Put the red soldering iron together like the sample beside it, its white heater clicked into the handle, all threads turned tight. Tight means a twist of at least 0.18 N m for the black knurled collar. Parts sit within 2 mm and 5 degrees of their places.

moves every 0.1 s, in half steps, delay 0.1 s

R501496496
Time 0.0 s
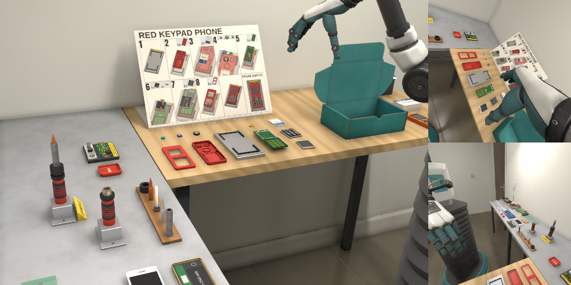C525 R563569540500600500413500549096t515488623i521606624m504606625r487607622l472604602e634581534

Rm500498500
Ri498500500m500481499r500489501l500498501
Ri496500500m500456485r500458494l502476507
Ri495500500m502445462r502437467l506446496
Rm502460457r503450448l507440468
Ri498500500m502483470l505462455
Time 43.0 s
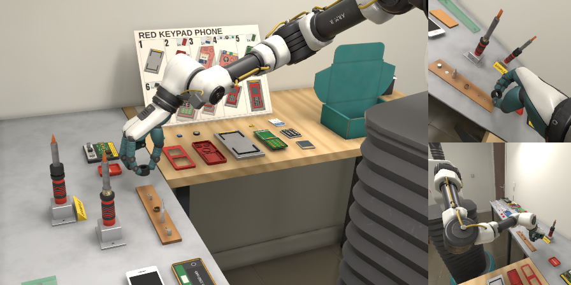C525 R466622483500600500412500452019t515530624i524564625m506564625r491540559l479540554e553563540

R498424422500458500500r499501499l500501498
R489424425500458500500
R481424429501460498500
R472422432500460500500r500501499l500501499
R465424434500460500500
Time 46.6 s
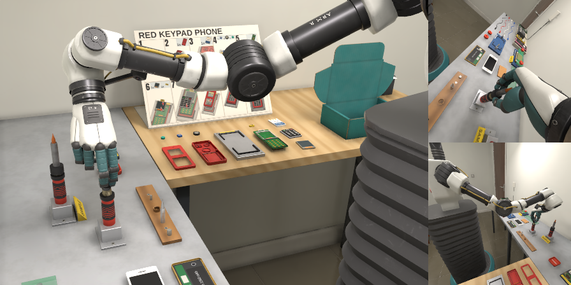C525 R454609445500600500533500406019t515530624i524564625m506564625r490543556l478542550e520565480

R503508499
hold
Rm501496498
hold
hold
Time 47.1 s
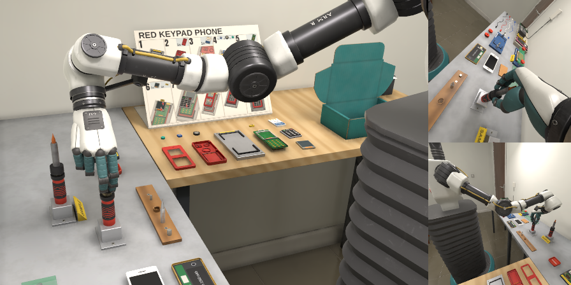C525 R454611445500600500533500406018t516530624i524563626m506563625r490543556l478542550e520565479

R503498499500534500500
R504500501500566500500
R506498502500586500500
R504498501500594500500
R504498499500602500500
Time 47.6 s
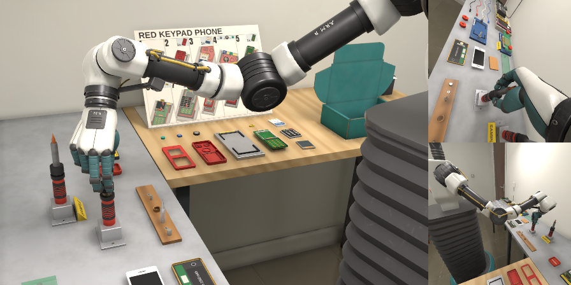C525 R454611445500600501489501401019t515530624i524563626m507564624r490543556l478542550e527573489

R504498499499606502500
R504498499499608502500
R504498499500612500500
R504498499500614500500
R504498499500616500500
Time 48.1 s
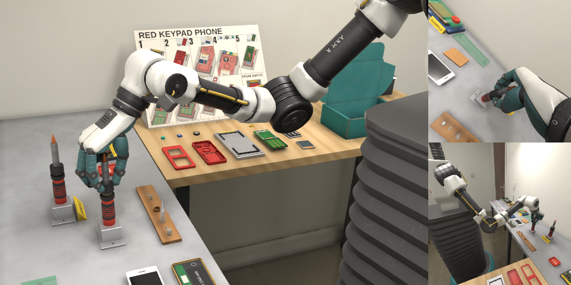C525 R454611445501600500420500441019t515530624i524563626m507564624r490543556l478542550e542586492

R504498499502618501500
R504498499502622501500
R504498499502622501500
R504498499502622501500
R504498499503622499500
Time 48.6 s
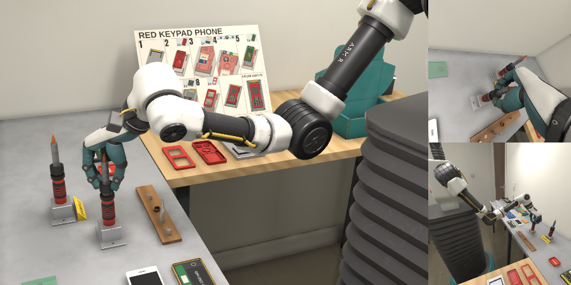C525 R454611445500600499412501547019t515530624i524564626m507564624r490543556l478542550e547589467

R504498499503618499500
R504498499502612501500
R506496500502590501500
R506496500500550500500
hold
